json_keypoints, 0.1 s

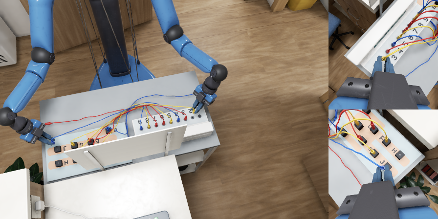R 628 -368 110, 29 42 -86, 83 -55 1, 11. L 635 326 137, 30 -42 -86, -86 -51 -5, 12. Base. Camera 1074 27 1248, -39 12 -91, 24 97 3
{"right": {"points": [593.4, -418.1, 212.6, 615.4, -359.0, 109.4, 641.2, -376.1, 109.7]}, "left": {"points": [599.1, 377.3, 239.2, 621.4, 318.4, 135.8, 648.4, 334.5, 137.3]}, "base": [0.0, 0.0, 0.000]}

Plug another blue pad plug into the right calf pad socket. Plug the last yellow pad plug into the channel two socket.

{"right": {"points": [595.7, -429.1, 194.3, 627.1, -367.5, 95.7, 643.8, -379.3, 95.8]}, "left": {"points": [601.3, 388.5, 215.0, 629.4, 325.1, 116.6, 646.5, 335.3, 116.9]}, "base": [0.1, 0.0, 0.000]}
